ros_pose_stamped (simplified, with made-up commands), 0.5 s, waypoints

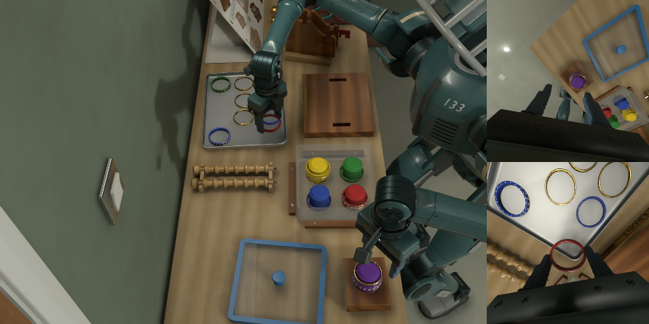R 444 -267 82, 0 1 -100, -90 -43 0, 64. L 450 309 247, -1 0 -100, 25 -97 0, 60. Base. Camera 816 716 1209, -17 -60 -78, -92 37 -8
right_pose: {position: {x: 0.4445, y: -0.2674, z: 0.0816}, orientation: {x: -0.844, y: 0.536, z: 0.002, w: 0.003}}
right_gripper: {position: 0.0640}
left_pose: {position: {x: 0.4502, y: 0.3088, z: 0.2471}, orientation: {x: -0.992, y: -0.124, z: 0.004, w: 0.001}}
left_gripper: {position: 0.0604}
base: {forward: 0.0000, left: 0.0000, turn_left: 0.000}

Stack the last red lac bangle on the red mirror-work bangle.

right_pose: {position: {x: 0.3795, y: -0.0890, z: 0.0913}, orientation: {x: -0.844, y: 0.536, z: 0.002, w: 0.002}}
right_gripper: {position: 0.0597}
left_pose: {position: {x: 0.4502, y: 0.3089, z: 0.2470}, orientation: {x: -0.992, y: -0.124, z: 0.004, w: 0.001}}
